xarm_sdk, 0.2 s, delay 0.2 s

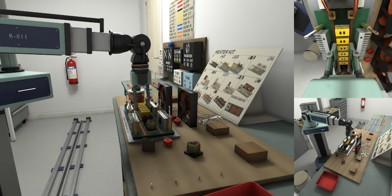R 377 437 66, 1 1 -100, 67 74 1, 31. Base. Camera 829 -142 276, -58 78 -24, 81 59 -3
arm.set_servo_cartesian([377.4, 436.7, 66.3, 179.5, 0.0, 137.9])
arm.set_gripper_position(271)
base.move(0.0, 0.0, 0.0)

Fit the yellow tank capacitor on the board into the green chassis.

arm.set_servo_cartesian([377.4, 436.7, 66.3, 179.4, 0.1, 137.9])
arm.set_gripper_position(404)
